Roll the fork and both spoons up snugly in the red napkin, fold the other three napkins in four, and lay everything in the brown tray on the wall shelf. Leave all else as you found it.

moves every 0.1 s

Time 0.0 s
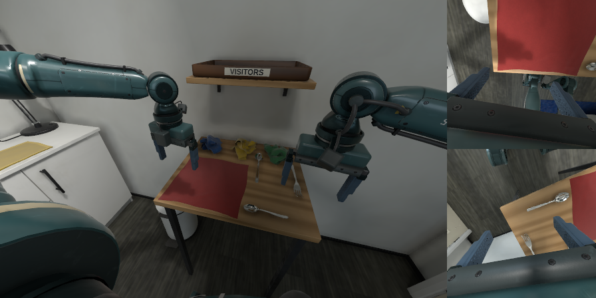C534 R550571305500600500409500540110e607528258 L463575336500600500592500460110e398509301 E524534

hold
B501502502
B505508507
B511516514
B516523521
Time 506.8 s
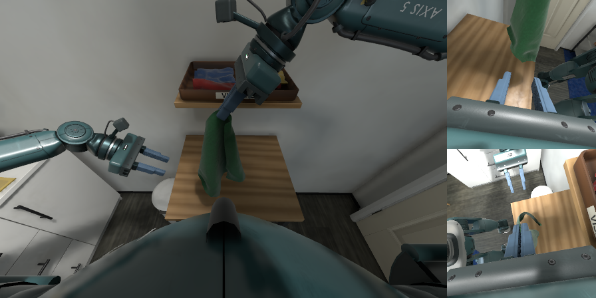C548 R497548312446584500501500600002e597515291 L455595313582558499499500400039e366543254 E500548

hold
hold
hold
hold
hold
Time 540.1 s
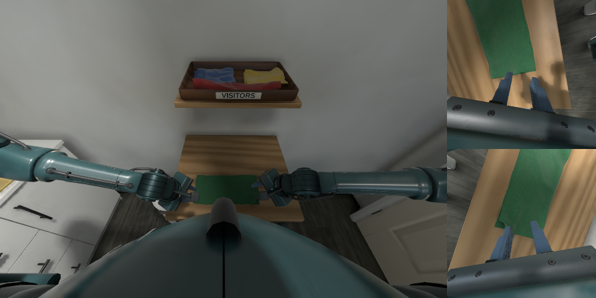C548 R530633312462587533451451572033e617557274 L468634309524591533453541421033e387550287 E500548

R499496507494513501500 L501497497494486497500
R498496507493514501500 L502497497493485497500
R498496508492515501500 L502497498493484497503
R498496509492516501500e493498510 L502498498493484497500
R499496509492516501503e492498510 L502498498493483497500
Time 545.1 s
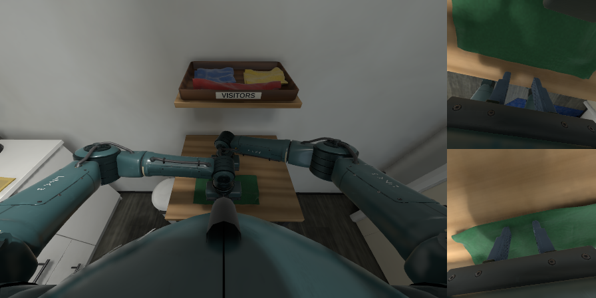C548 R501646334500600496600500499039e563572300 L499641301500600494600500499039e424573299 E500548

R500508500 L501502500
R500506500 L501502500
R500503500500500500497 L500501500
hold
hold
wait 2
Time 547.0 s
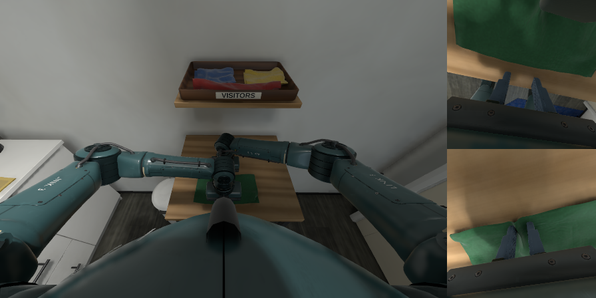C548 R500648334500600497600500499020e563573300 L499642301500600494600500499039e424573299 E500548

R500502500500500500494
hold
hold
hold
R500502500499500500494
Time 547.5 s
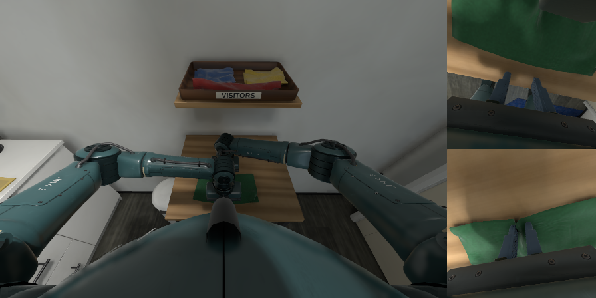C548 R500648334500600497600500499011e563573300 L499642301500600494600500499039e425573299 E500548

hold
R501502500500500500497
hold
R501502500500500500497
hold
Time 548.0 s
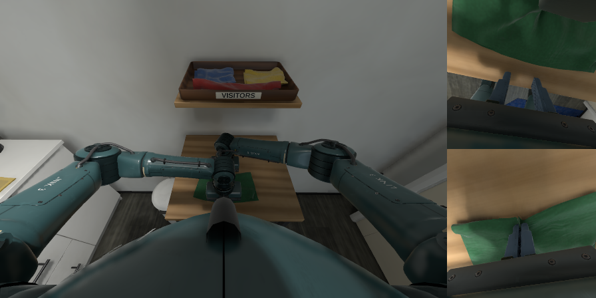C548 R500648334500600497600500499002e563573300 L499642301500600494600500499039e425573299 E500548

hold
hold
hold
R501502500500500500504
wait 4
R501502500498500500500 L500503503500501500500
R501501500496500500500 L499505507500502500500
R500500500495500500500 L499507509501503500500
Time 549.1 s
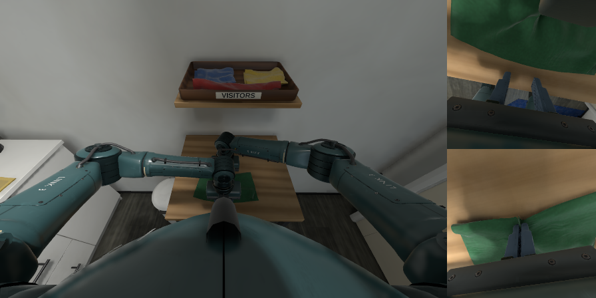C548 R500648334499600493600500499002e562573300 L499643303500600495600500497039e425573299 E500548

R500500499495500500500 L499508509501503500500
R501499500496500500500 L500508507
R501499500497501500500 L500507506500501500500
L500507503
R499500500499500500500 L500507501
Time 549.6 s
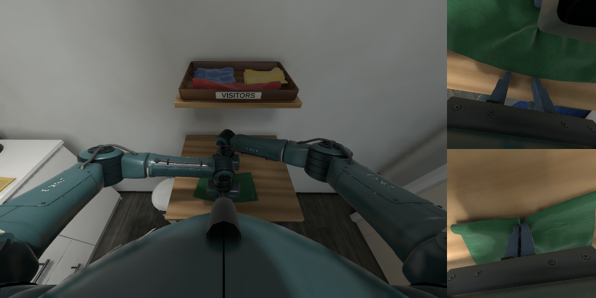C548 R501647334499599488600500499002e560573300 L499647305499600495600500494039e426574299 E500548

L500506500
R500500500 L500505500
L500503500
hold
R500500500 L500501500500501500497
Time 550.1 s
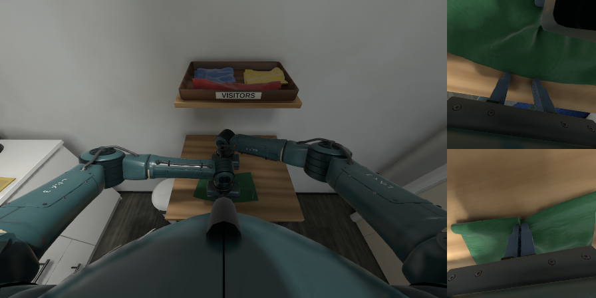C548 R500647334499599488600500499002e560573300 L499649306499600495600500494039e426575298 E500548

L500501500500500500509
hold
hold
L500499500500502499500
L500497500500504499500
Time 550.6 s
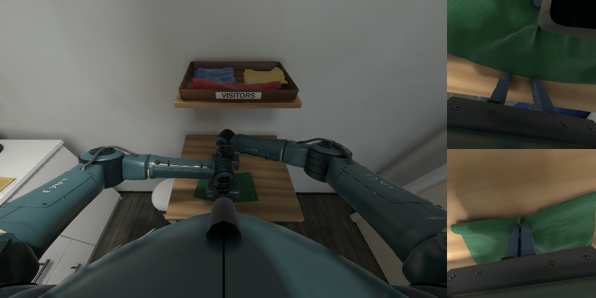C548 R500647334499599488600500499002e560573300 L499648306500600495600500492038e426575298 E500548

L500497501500503500500e500494503
L500499502
L500501501
L500502500
L500502500
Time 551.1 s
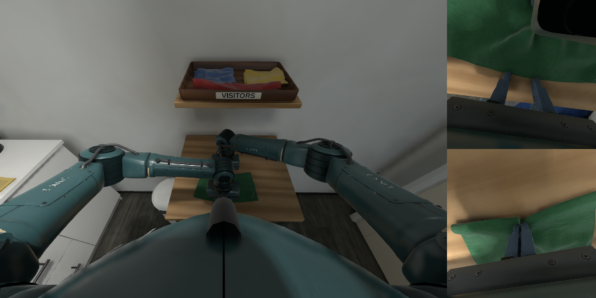C548 R501647334499599488600500499002e560573300 L498648306499600495600500491038e426574299 E500548

L500502500
L500502500
hold
L500501500500500500495
hold
hold
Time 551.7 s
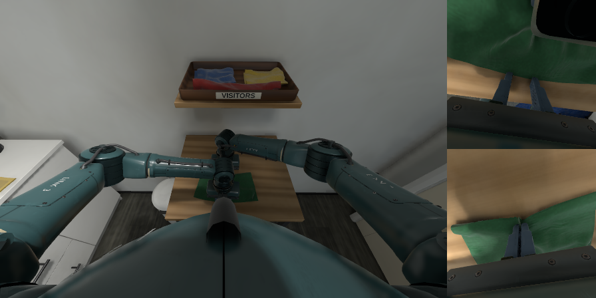C548 R500647334499599488600500499002e560573300 L498649306499600496600500491033e426574299 E500548

hold
L500501500500500500495
hold
hold
hold
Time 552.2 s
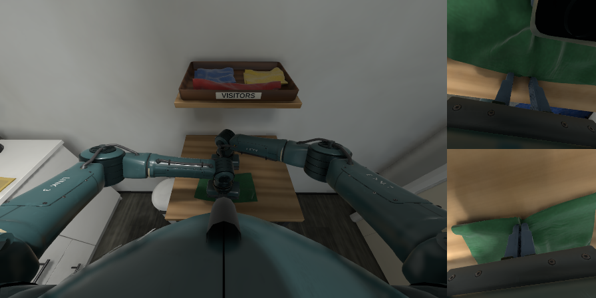C548 R500647334499599488600500499002e560573300 L498649306499600496600500491028e426574299 E500548

L500501500500500500496
hold
L500501500500500500497
hold
L500501500500500499497
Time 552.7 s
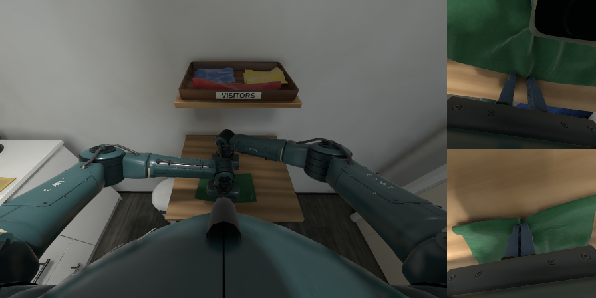C548 R500647334499599488600500499002e560573300 L499649306499600496600500491019e426574299 E500548

hold
hold
hold
L500501500499500500495
hold
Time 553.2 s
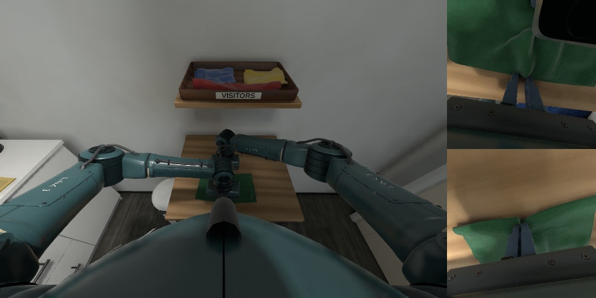C548 R500647334499599488600500499002e560573300 L499649306500600495600500491014e426574299 E500548

hold
hold
L500501500500500500495
hold
L500501500500500500497
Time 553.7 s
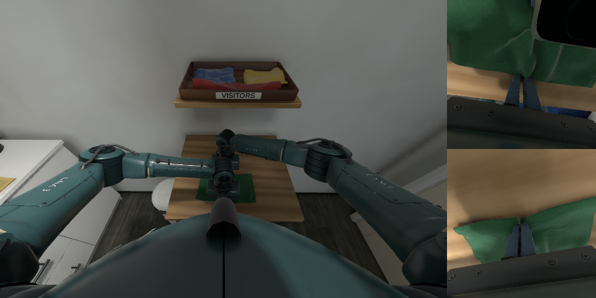C548 R500647334499599488600500499002e560573300 L499649306500600495600500491004e426574299 E500548

hold
L500502499500501500497
hold
hold
L499501500500500501504
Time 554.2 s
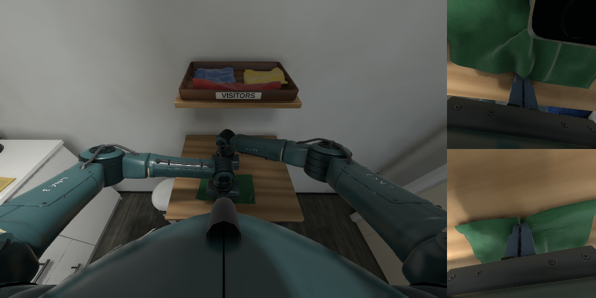C548 R500647334499599488600500499002e560573300 L499649306500600496599500490001e426574299 E500548

hold
hold
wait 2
R500497500501501500500 L499498499501499500500
R500494500502501500500 L499493499503498500500
R500491500504501500500 L500489500505498500500
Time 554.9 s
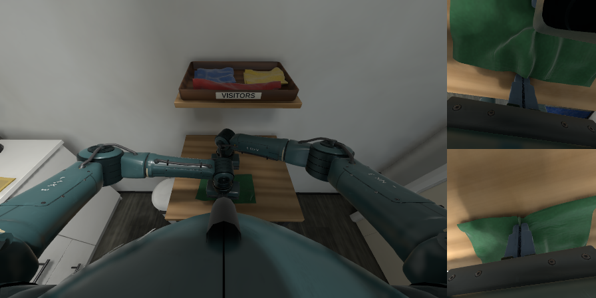C548 R500646334499599490600500498002e561572300 L498647306500600499600500492001e426574299 E500548

R500490500504502500500 L500487500506498500500
R500489500504503500500 L500487500506498500500
R500488500504502500500 L500486499506498500500
R500487499504501500500 L500485499506499500500
R500486499504501500500 L500484498505500500500
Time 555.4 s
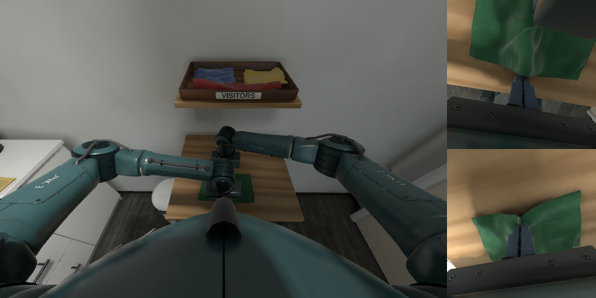C548 R500639333499600497600501495002e565570301 L498639306500600510600501494001e424571300 E500548

R500484498504501500500 L500484497505500500500
R500483497504500500500 L500483496505500500500
R500482496504500500500 L500483496505500500500
R500481496504500500500 L501482495505501501500e502490505
R501482496505501500500 L501483495505501501500e502490505
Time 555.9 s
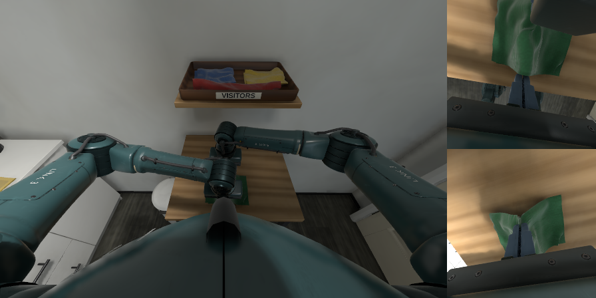C548 R501630331499600505600501494002e570566302 L499630304500598519600501494001e424568302 E500548

R501482495505501500500 L500483495504501500500e502490504
R502482495503502500500 L500482495503502500500e500492503
R503481495502505501500 L499481495503505501500
R504480495501507501500 L499480495503506501500
R505479495501507501500 L498479495503507502500
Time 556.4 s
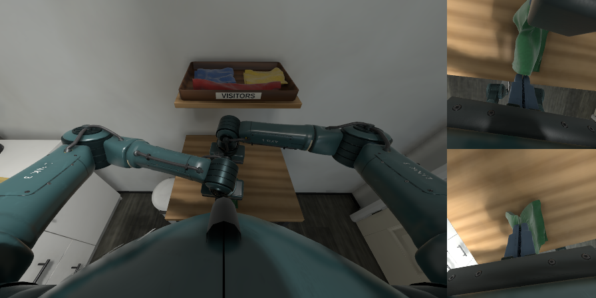C548 R502620329499599510599503486002e574562302 L498620301501597525599502487001e424563304 E500548

R505481495501506501500 L498480495503507501500
R505484495501505501500 L499483495502506501500
R504487496501504501500 L499487497502504501500
R502491498501503500500 L499491498501503501500
R501496499501502500500
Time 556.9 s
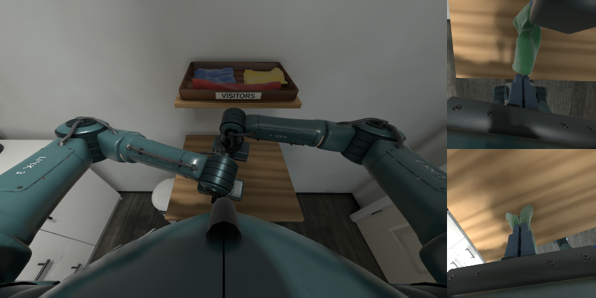C548 R504613327498599512598504479002e577559302 L497613299502596529598505479001e424558305 E500548

hold
hold
hold
L500500499
hold
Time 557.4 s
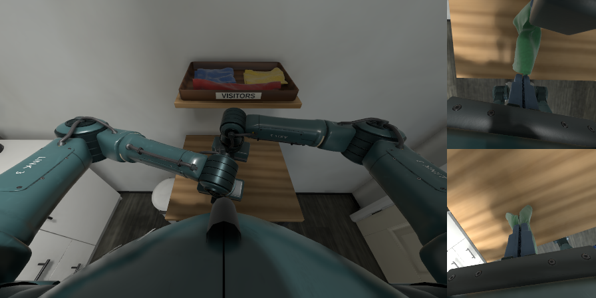C548 R504613326498599512598504479002e578559302 L497613299502596529598505479001e424558305 E500548

hold
hold
hold
hold
hold
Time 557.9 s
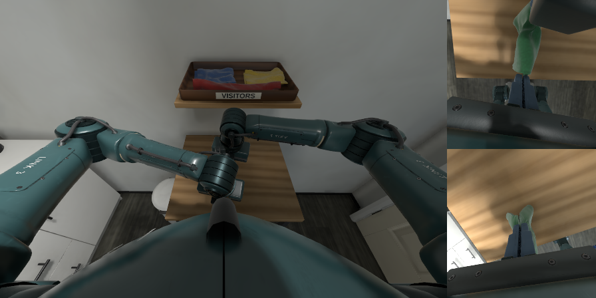C548 R504613326498599512598504479002e578559302 L497613299502596529598505479001e424558305 E500548

hold
hold
hold
hold
hold
